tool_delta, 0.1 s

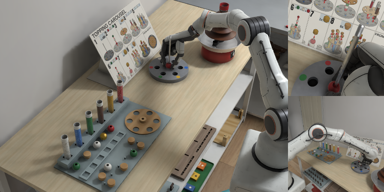R 130 1246 1679, -18 93 -31, -86 1 51, 10, tips 21 45 176, 22 90 178, 9 64 89, -15 61 79, -32 59 72. Base. Camera 1290, 0 66 76, 100 0 0

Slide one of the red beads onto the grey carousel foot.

R500500503500500500490t500504499i500496499m500500501r500500500l501500500 B500500500
